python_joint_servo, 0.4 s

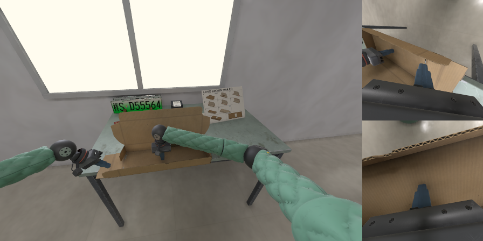R joints 59 24 -74 98 62 -96 67, 730 29 875, 0 0 -100, -3 100 0, 0. L joints 52 73 -67 120 93 -52 36, 644 312 958, 18 -56 -81, 8 83 -55, 0. Torso joints 758. Base. Camera 148 -8 1537, 83 -12 -55, -14 -99 0
right.servo_j([1.025, 0.412, -1.285, 1.712, 1.075, -1.675, 1.171])
right.gripper.move(0.000)
left.servo_j([0.899, 1.280, -1.168, 2.091, 1.628, -0.900, 0.625])
left.gripper.move(0.000)
torso.move(0.758)
base.move(0.000, 0.000, 0.000)

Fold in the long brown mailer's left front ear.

right.servo_j([1.018, 0.412, -1.290, 1.704, 1.071, -1.666, 1.165])
left.servo_j([0.849, 1.296, -1.209, 2.045, 1.705, -0.860, 0.519])
torso.move(0.756)
